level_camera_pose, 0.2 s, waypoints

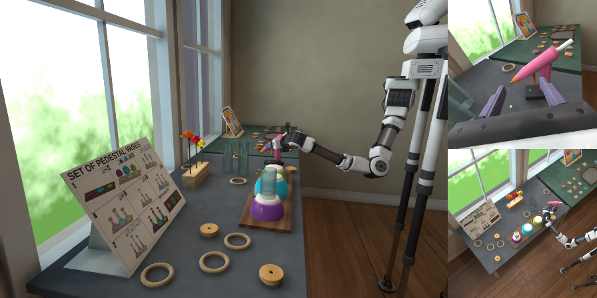R 261 333 1332, -28 33 90, 95 -7 32, 69. Base. Camera 1255, 0 26 97, 100 0 0
R565583583472533590595493532069 B500500500

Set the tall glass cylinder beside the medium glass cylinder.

R542565567469575559583492555069
